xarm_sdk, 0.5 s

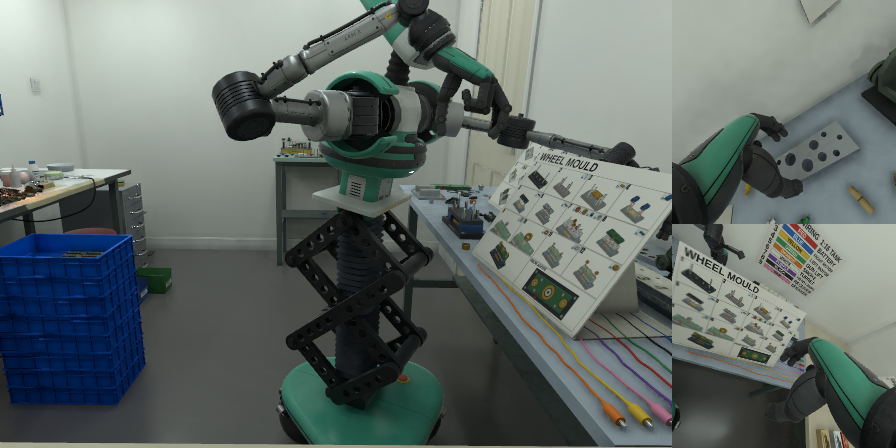R 331 -344 1125, 1 0 -100, 97 26 1, 68, tips 15 5 124, 23 88 125, 6 88 125, -10 40 66, -21 39 59. L 680 191 857, 2 2 -100, -82 -58 -3, 70, tips 15 -4 125, 24 -89 125, 6 -89 125, -10 -41 66, -22 -39 60. Base. Camera 514 -1138 1164, -47 84 -26, 87 49 2
right.set_servo_cartesian([330.9, -344.4, 1125.3, 179.5, 0.0, 105.2])
right.set_gripper_position(605)
right.move_thumb(15.0, 4.8, 124.5)
right.move_index(23.4, 88.0, 125.5)
right.move_middle(6.0, 88.1, 124.9)
right.move_ring(-10.0, 40.3, 66.0)
right.move_little(-20.9, 39.1, 59.3)
left.set_servo_cartesian([679.6, 191.2, 857.2, -178.3, 0.1, -54.8])
left.set_gripper_position(621)
left.move_thumb(14.6, -4.2, 124.6)
left.move_index(24.0, -89.3, 125.2)
left.move_middle(5.9, -89.4, 125.4)
left.move_ring(-10.0, -40.7, 66.2)
left.move_little(-21.5, -38.6, 59.7)
base.move(0.0, 0.0, 0.0)

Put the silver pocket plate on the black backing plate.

right.set_gripper_position(602)
right.move_thumb(15.0, 5.0, 124.5)
right.move_index(23.3, 87.9, 125.5)
right.move_little(-20.9, 38.7, 59.3)
left.set_servo_cartesian([685.9, 181.1, 816.0, -178.4, 0.1, -54.8])
left.set_gripper_position(625)
left.move_thumb(14.6, -3.9, 124.6)
left.move_index(24.0, -89.5, 125.2)
left.move_middle(5.9, -89.6, 125.5)
left.move_ring(-10.1, -40.8, 66.3)
left.move_little(-21.1, -39.1, 59.3)
